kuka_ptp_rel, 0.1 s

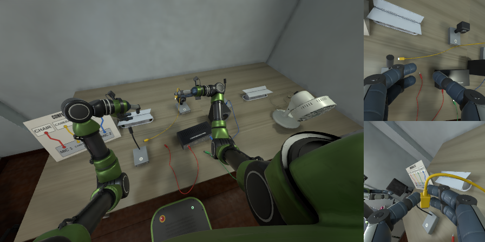R joints 18 33 81 114 -104 74, 661 -161 1106, 37 90 -24, 59 -43 -69, 9, tips 0 -13 144, 12 11 146, -12 14 146. L joints 0 27 128 58 -104 130, 567 94 1112, 44 -28 -85, 5 -94 33, 26, tips 0 22 146, 12 -21 146, -12 -21 147. Torso joints 562. Base. Camera 108 -22 1562, 60 -18 -78, -28 -96 0

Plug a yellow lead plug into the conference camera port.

R: PTP_REL {A1 1.80, A2 0.05, A3 0.93, A4 -0.86, A5 -0.04, A6 -2.38}
R: GRIP(0.0)
L: GRIP(26.3)
